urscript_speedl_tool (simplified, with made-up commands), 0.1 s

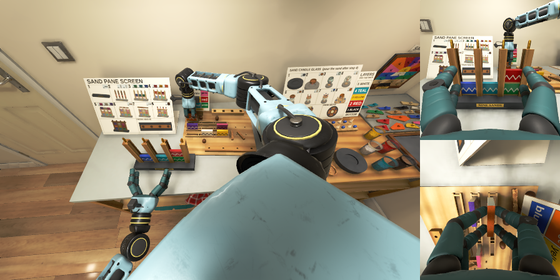R -105 568 562, 0 100 0, 1 0 100, 7, tips 19 -10 131, 19 13 130, -19 12 131, -19 -11 130. L -223 511 196, 1 -9 100, 100 0 -1, 110, tips 19 63 131, 19 -63 131, -19 -63 131, -19 63 131. Base. Head -49 55. Camera 660, 0 82 57, 100 0 0

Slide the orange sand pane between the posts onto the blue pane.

right: speedl(in_tool([0.112, -0.162, -0.158, 0.00, 0.00, 0.00]), a=5)
right: rq_move(255)
right: set_thumb([0.000, 0.000, 0.000])
right: set_index([0.000, 0.000, 0.000])
right: set_middle([0.000, 0.000, 0.000])
right: set_ring([0.000, 0.006, -0.012])
left: speedl(in_tool([0.000, 0.000, 0.000, 0.00, 0.00, 0.00]), a=5)
left: rq_move(5)
left: set_thumb([0.000, 0.000, 0.000])
left: set_index([0.000, 0.000, 0.000])
left: set_middle([0.000, 0.000, 0.000])
left: set_ring([0.000, 0.000, 0.000])
set_base([0.000, 0.000, 0.00])
set_head([0.00, 0.00])
